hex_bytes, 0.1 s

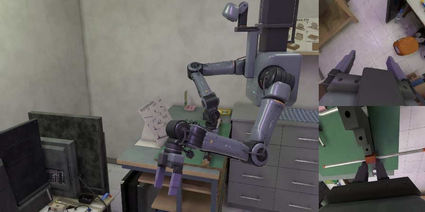R 278 673 1408, -8 100 3, 94 9 -33, 25. L 10 527 779, -24 88 -41, -46 26 85, 94. Base. Camera 769, -1 28 96, 100 2 0

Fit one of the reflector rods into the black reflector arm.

80080280A7BE7F1807FEA800800800800800800000800800800
